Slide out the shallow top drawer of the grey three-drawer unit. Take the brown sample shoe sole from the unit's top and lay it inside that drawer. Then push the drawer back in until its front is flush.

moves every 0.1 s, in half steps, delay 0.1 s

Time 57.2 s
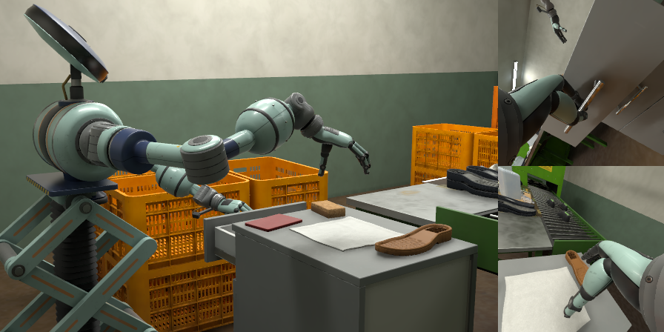C510 R564570628520596521596485478096t515488623i521606624m504606625r487607622e473549562 L498641750566574490453551572003t516460624i522445627m503440624r488445621e388577785

R569540466513532494500 L437504596505500504500t503469484
R567536467513534494500 L437504596506500506500
R567540467513534494500 L439504595506500506500e480468516
R569540466513534494500 L437506596506498506500e483470514
R567540467510534493500 L437506596505498504500e485476510
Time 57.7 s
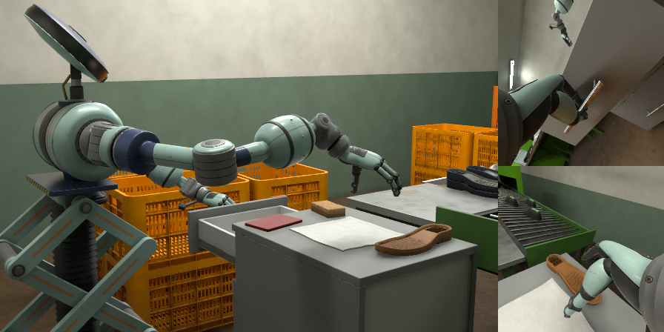C510 R584581619530592524585486449096t515488623i521606624m504606625r487607622e478552569 L483641774564577494452546574003t516460624i521445627m504440624r488445621e375569794

R566540470510534493500 L437506596506500506500e486488507
R560536474511530495500 L441506591506500506500e486494505
R551532475509526496500 L444506581505500504500e494498502
R537522480507520496500 L456506564505500504500e503502498
R524514489505514497500 L468506546t502468483m500506498r500504499
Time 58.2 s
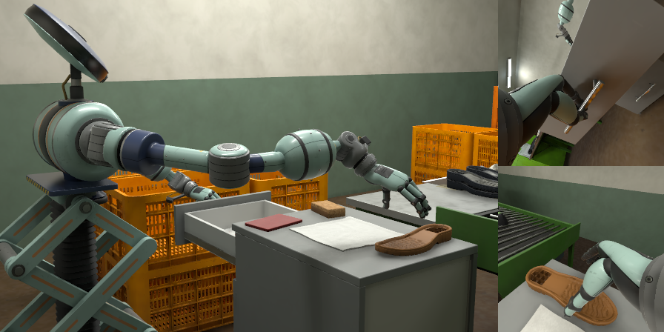C510 R601591611540589523567489427096t515488623i521606624m504606625r487607622e486556582 L468641795563578497451542576003t516461624i521445627m504441624r488445621e367563798

R509506496 L481506522
hold
hold
hold
hold
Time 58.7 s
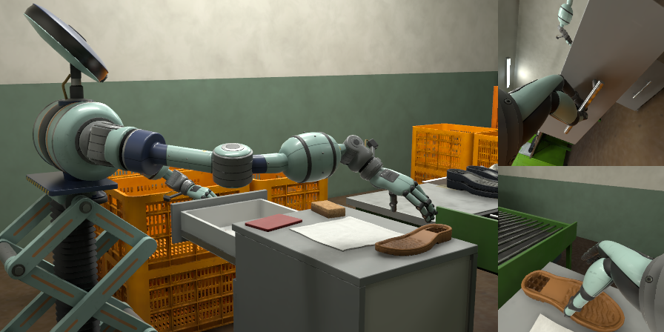C510 R604593610542588523564489424096t515488623i521606624m504606625r487607622e487556587 L466641799562578498451541577003t516461624i521445627m504441624r487445621e365562798

hold
R494498499
R494496499
Li498523490m500505499r501505498
hold
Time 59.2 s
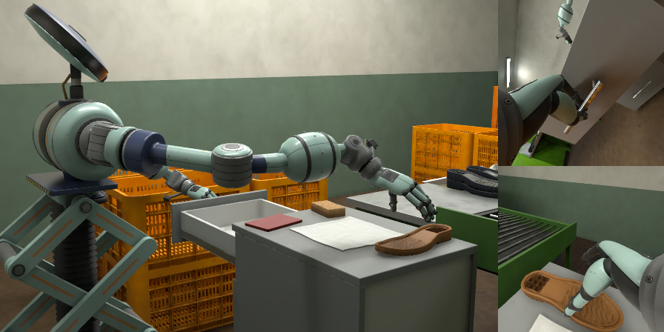C510 R604592610542588523564489424096t515488623i521606624m504606625r487607622e487556586 L466641799562578498451541577003t516461624i521445627m504441624r487445621e365562798

hold
R501516504
R506534508
R508552512500502500500
R510558510
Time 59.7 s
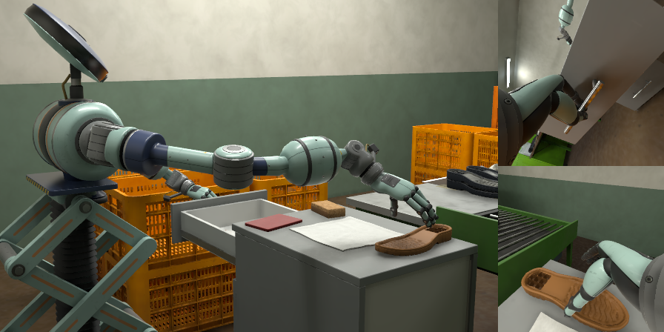C510 R605597611542588523564489424096t515488623i521606624m504606625r487607622e488558588 L466641799562578498451541577003t515461624i521445627m504441625r487445621e365562798

R509556513
R508544512
R506534508
R502528506 Lt501468483
R498514504
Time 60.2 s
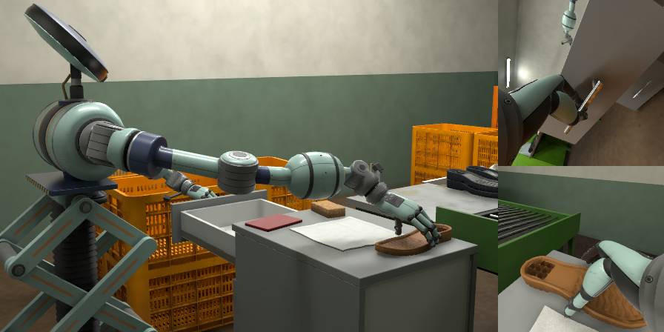C510 R609610614542588523563490423096t515488623i521606624m504606625r487607622e490563598 L466641799562578498451541577003t515461624i521445627m504441625r487445621e365562798

hold
R492496498
hold
R490498500
hold
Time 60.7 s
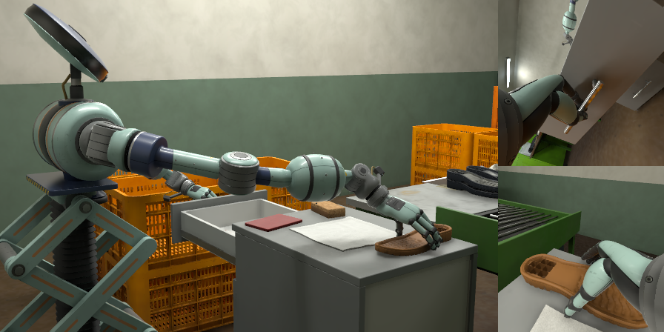C510 R609612615542588523563489423096t515488623i521606624m504606625r487607622e491564600 L466641799562578498451541577003t515461624i521445627m504440625r487445621e365562798

Rt500503501i500497501m500497500r500497500
Rt500505501i500495501m500495500r500495500
Rm500495500r500495500
Rt500504501i500495500m500495500r500495500
Rt500505500i500495500m500495500r500495500
